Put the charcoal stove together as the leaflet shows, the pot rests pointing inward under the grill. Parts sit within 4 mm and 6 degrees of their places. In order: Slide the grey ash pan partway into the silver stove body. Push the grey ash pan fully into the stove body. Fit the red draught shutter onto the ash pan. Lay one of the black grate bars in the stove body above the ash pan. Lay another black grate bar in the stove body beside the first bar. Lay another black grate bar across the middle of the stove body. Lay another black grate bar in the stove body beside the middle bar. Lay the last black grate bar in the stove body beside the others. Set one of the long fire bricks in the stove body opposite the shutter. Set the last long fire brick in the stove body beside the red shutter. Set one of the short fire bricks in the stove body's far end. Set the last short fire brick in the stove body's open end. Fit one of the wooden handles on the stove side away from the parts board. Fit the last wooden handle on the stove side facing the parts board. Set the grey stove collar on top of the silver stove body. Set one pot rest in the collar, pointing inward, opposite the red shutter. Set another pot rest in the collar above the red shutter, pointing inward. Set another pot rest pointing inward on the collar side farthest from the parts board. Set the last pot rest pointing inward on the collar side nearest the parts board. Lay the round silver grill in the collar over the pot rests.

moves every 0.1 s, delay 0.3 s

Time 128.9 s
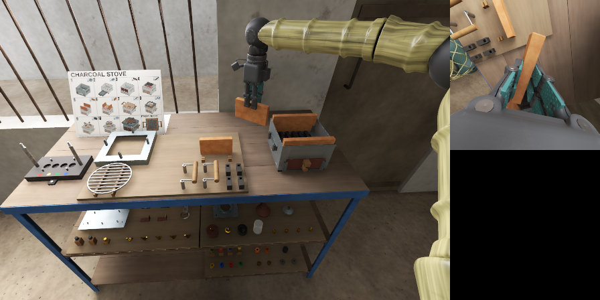C540 R527597439500600500559500581020e609532351 E491539

R570494492500530500500e538503470
R569495492500530500500e535505472
R563496492499526499500e531506473
R556499493499520499500e525507478
R542510495500512499500e520510484
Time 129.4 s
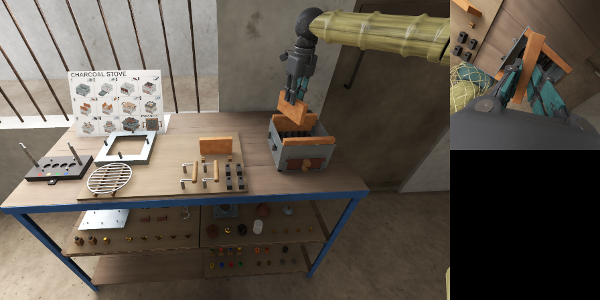C540 R567591435500600499595500531020e635532332 E491539

R528523497500506499500e515513490
R514533498e510514496
R504534499
R499526499
R498514499
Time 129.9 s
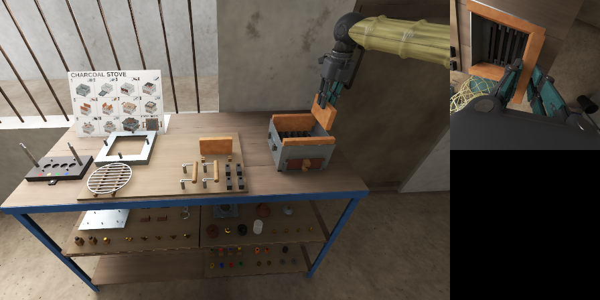C540 R590597432501600499600499506020e644538325 E491539

R499505499
hold
hold
hold
hold
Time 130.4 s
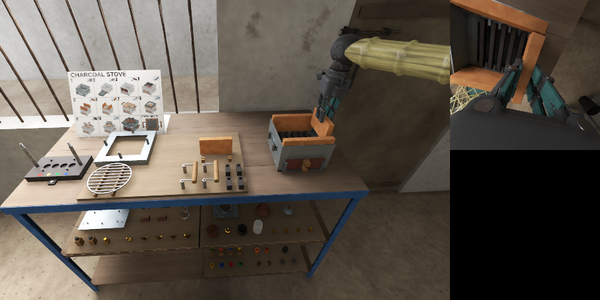C540 R591608432501600499600499506020e645540326 E491539

hold
hold
R498498499
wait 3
R500499500
R502500500501500500500
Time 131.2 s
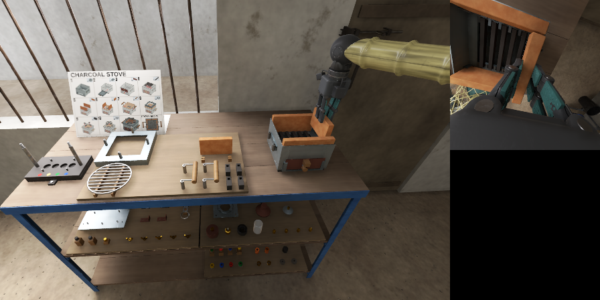C540 R590608432501600499600499506020e645540326 E491539

R503502500
R503502499501499500500
R503502499501499500500
R501502499
R500503499
R499504500
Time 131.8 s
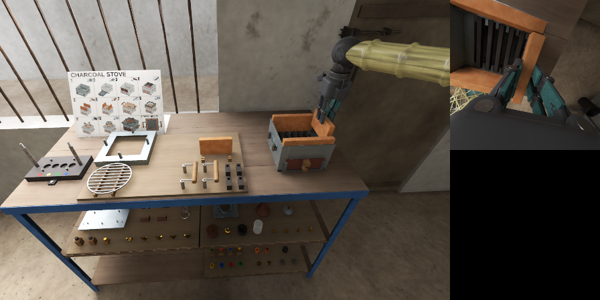C540 R592610432501600500600499507020e646541325 E491539

R499504500
R499504499
R499503499
R499503499
R499504500
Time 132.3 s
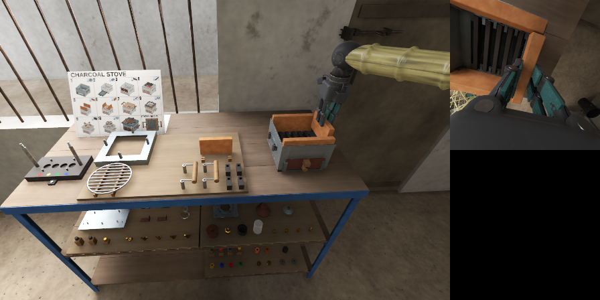C540 R592613432501600500600499507020e646542325 E491539

R500504500
R500504499e502506500
R499504499
R499504499
R499503500
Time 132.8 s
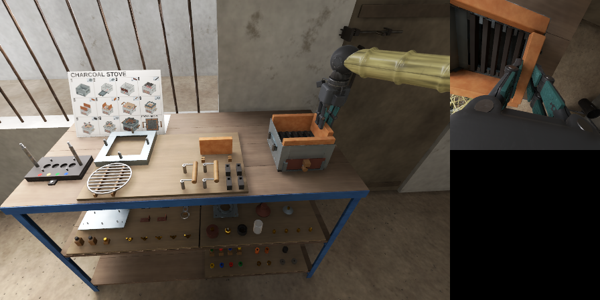C540 R592616432501600500600499507020e647543325 E491539

R499503499
R499502499
hold
R499498500
hold
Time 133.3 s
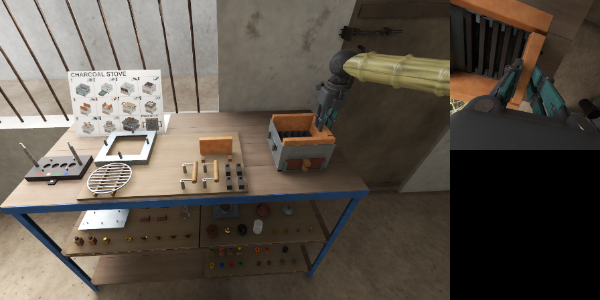C540 R592618432501600500600499507020e647544326 E491539

hold
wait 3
R499499499501500500510
hold
hold
hold
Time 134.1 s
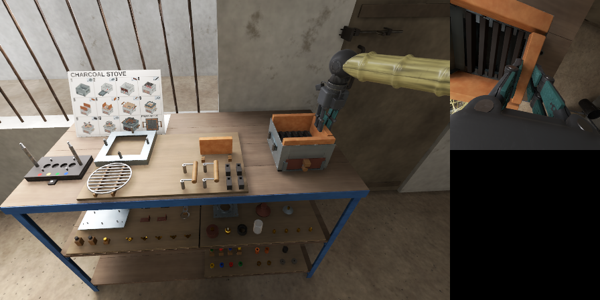C540 R592618432501600500600499507020e647544325 E491539

R500497500
R500489500
R499480499
R498472499
R494471499500499500500
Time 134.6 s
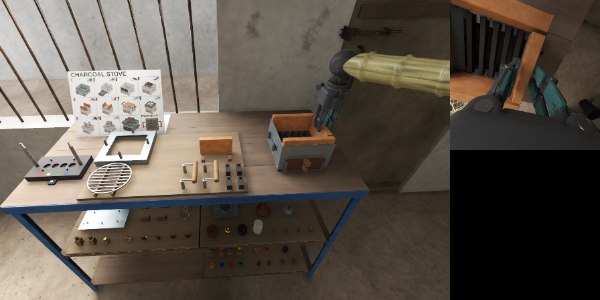C540 R592618432501600501600499507030e647544325 E491539

R483481499500496500500e494493504
R469494500500491500500e489496511
R455504501499482500500e482496518
R444507501499475500500e477496523
R438507500500471500500e474496525
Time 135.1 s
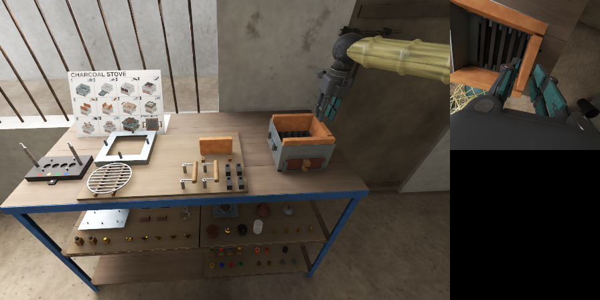C540 R588606432500600501599500511030e644539326 E491539

R436506499501469500500e472496525
R436505499500469500500e469497526
R436506500500469500500e467498527
R436506501500469500500e465499527
R436506500500469500500e463500526
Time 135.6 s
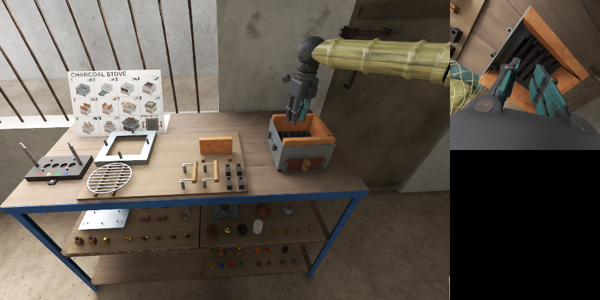C540 R557609432500600501582499557030e630537340 E491539

R436505500500469500500e462502525
R436506500500469500500e460504525
R436506500500469500500e458504524
R437506500500471500500e457504522
R440506499500475501500e458505520
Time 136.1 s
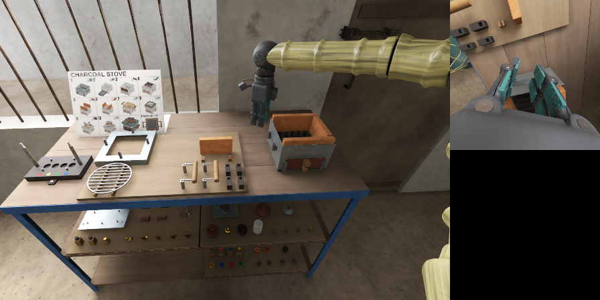C540 R523613432501600500537500593030e609537354 E491539

R447508500501482501500e462505516
R461516500501491500500e470509513
R476520500
R489518500
R497511500
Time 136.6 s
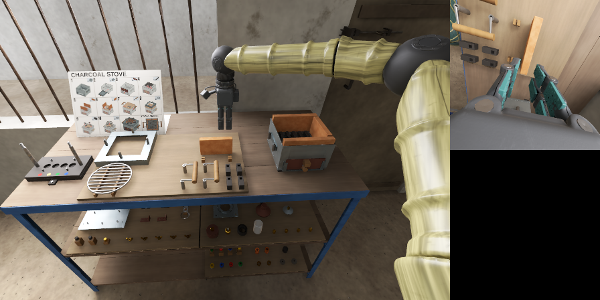C540 R492617432501600500494500600030e587540364 E491539

hold
hold
hold
R500500500
hold
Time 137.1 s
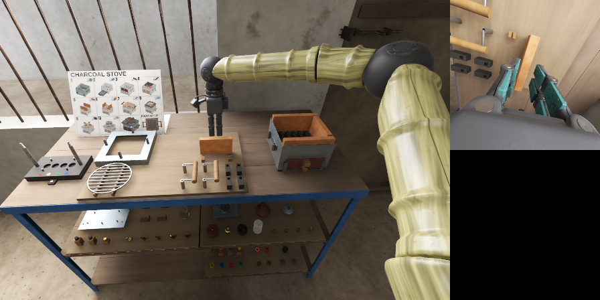C540 R488624432501600500494500600030e585542366 E491539

R501501500
hold
hold
R500500500
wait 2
R499504500
R499510500499500500500
R499518499
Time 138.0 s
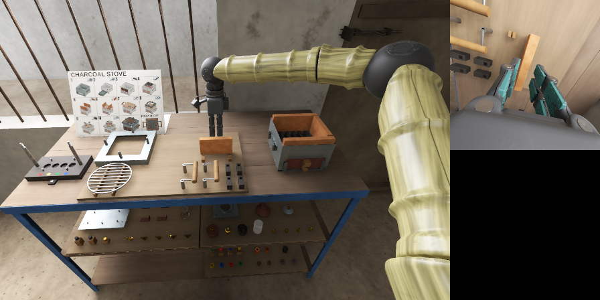C540 R488624433501600500494500600030e585542365 E491539

R500522499e500512504
R500519500e500513504
R500513500e500507502
R499507500
hold
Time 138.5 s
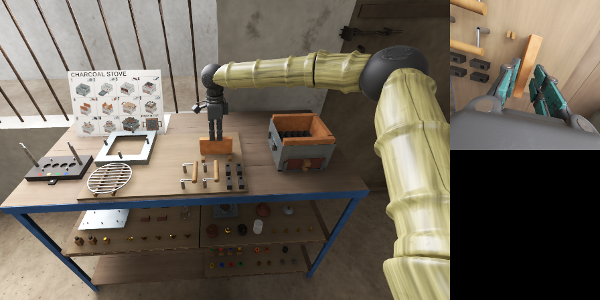C540 R488631432501600499494501600030e584546367 E491539

hold
hold
R500499499500500500470
R500499499
hold
hold
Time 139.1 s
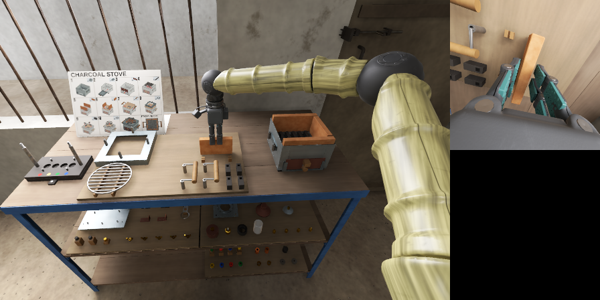C540 R488635432501600499494501600030e584548367 E491539

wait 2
R500492500
R501483500
R506472499e506488495
R512466499500501500500e513487492
R522466499500508500500e520485489
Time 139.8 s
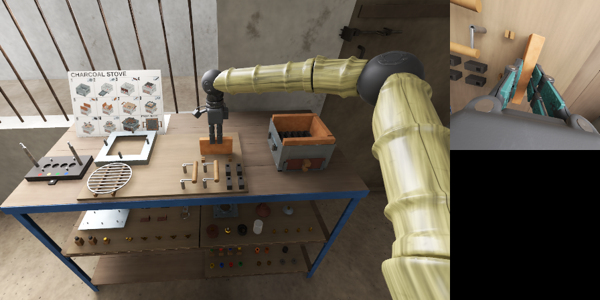C540 R488633432501600499494501600020e585546366 E491539

R531471498500516500500e526485486
R536473498500524500500e528484484
R538474498500529500500e528484483
R538474498500532500500e528484482
R538474498500532500500e527485481
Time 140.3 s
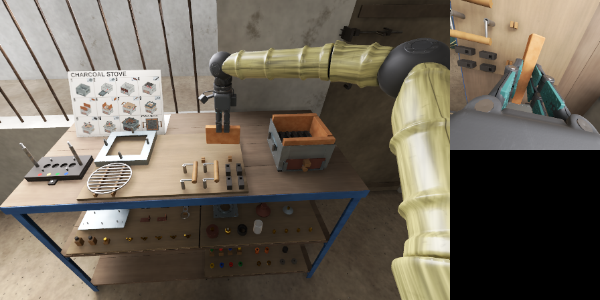C540 R499617432500600499510501599020e596538360 E491539

R538474498500532500500e526485480
R538474497500532500500e525486480
R538474497500532500500e524486480
R539475498500532500500e522487480
R539477498500532500500e521489480
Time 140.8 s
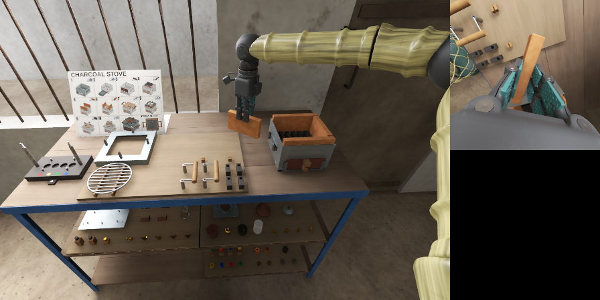C540 R518606431500600500559500581020e607532352 E491539

R540479498500531499500e521491480
R539483498500529499500e520493481
R537490498500525500500e519496483
R527505498500517500500e516502489
R517520499500509499500e511508496
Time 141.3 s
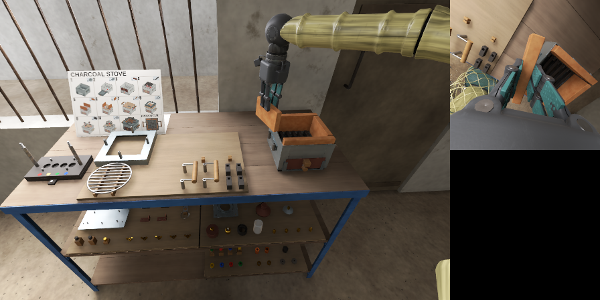C540 R541592430500600500596500528020e622525339 E491539

R507532500500503499500
R502534500
R499525499
R499515499
R499506499
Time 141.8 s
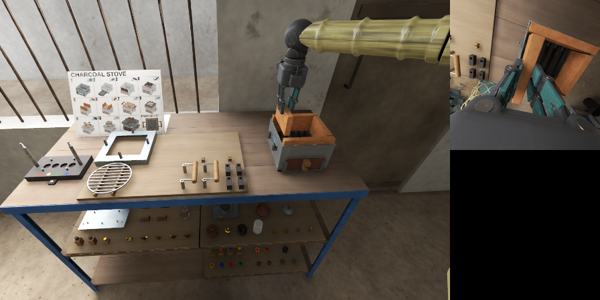C540 R552602429501600500600499506020e628529337 E491539

hold
hold
hold
hold
R498497500
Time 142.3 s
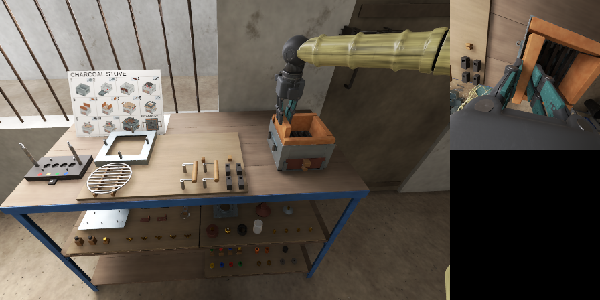C540 R552608429501600500600499507020e628530338 E491539

R498497499
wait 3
R499499500
R498501500
R496503500500500501500e500505503
R497504500
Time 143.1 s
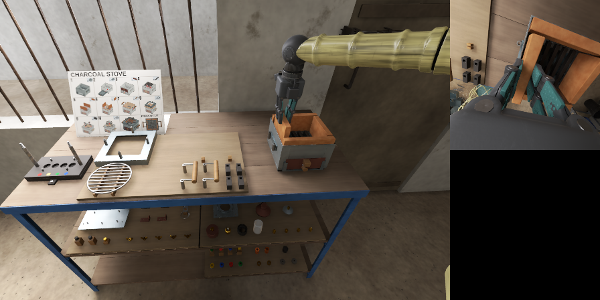C540 R552608429501600500600499507020e627530338 E491539

R499504500
R499504500
R499504499
R499504499
R500504500
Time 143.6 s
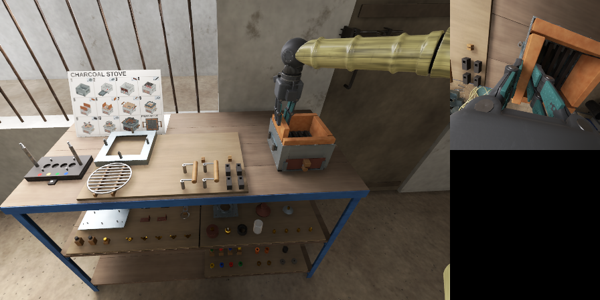C540 R551610430500600500600500507020e627532339 E491539

R500504500
R499504499
R499504499
R499504499
R499504500
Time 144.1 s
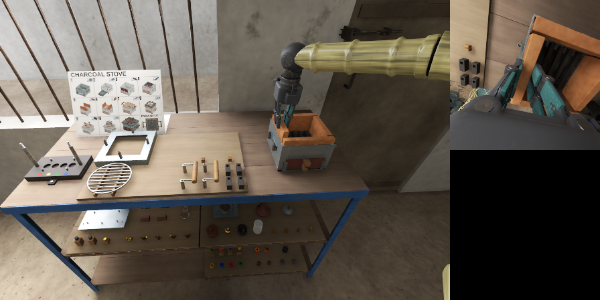C540 R551613430500600500600500507020e627533339 E491539

R499503500
R499503499
R499503499
R499504499e501505502
hold
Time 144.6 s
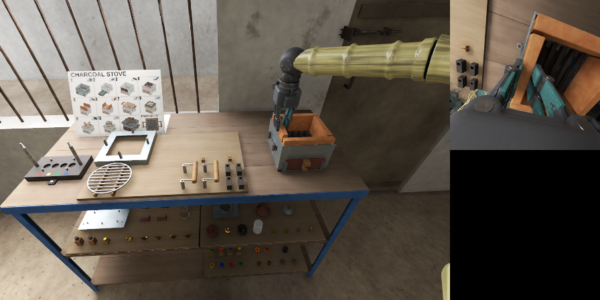C540 R551617430500600500600500507020e627533340 E491539

hold
R500499500
R500499500500500500500
R500500500500500500510
hold
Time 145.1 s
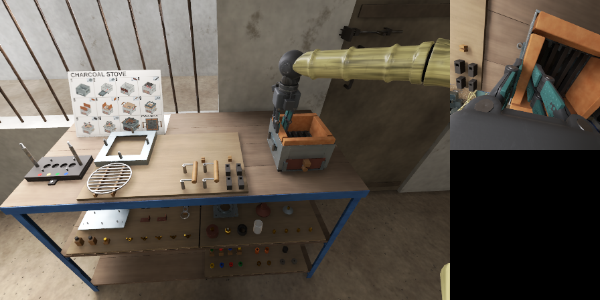C540 R551618430500600500600500507020e627535340 E491539

hold
hold
R499499499
R500493499
R500485499
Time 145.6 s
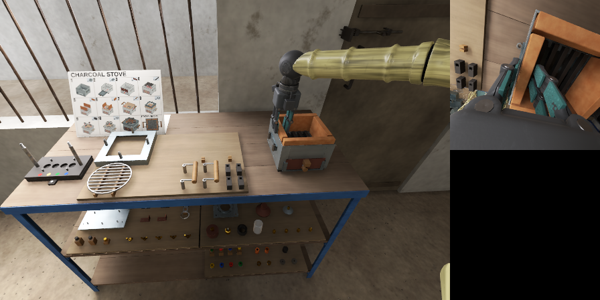C540 R551618430500600500600500507030e627535340 E491539

R499476500
R497471499e499491496
R490476494
R480487488
R467498482499500501500
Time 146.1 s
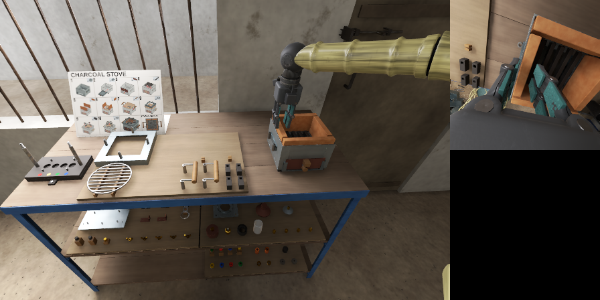C540 R550609430500600500600500507030e627531339 E491539

R456507475e488496507
R449513471500500501500e485498510
R447516470500500502500e481496512
R447516470e479496513
R446517469499500502500e476497514
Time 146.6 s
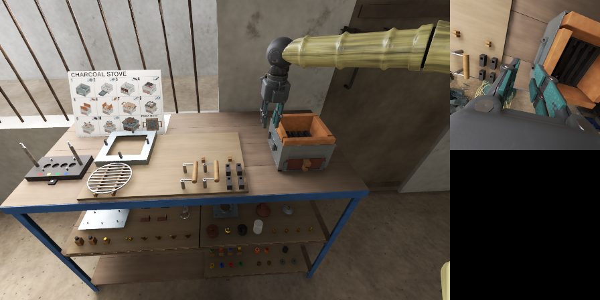C540 R535608421499600500600501506030e624528340 E491539

R446518469499500503500e474497515
R448518470e472497515
R451517472499500502500e471498515
R457518475e472500514
R469521482e479503512
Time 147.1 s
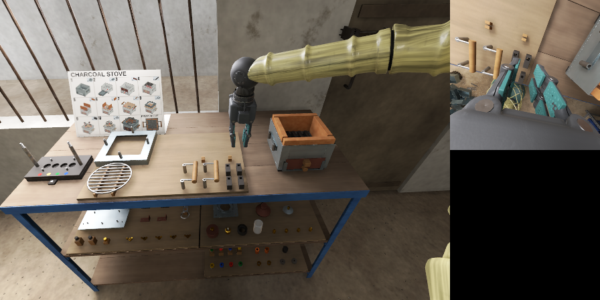C540 R504619403496600499600504506030e608525349 E491539

R481523490e486507510
R492519495
R497513498500500501500
hold
R500501500
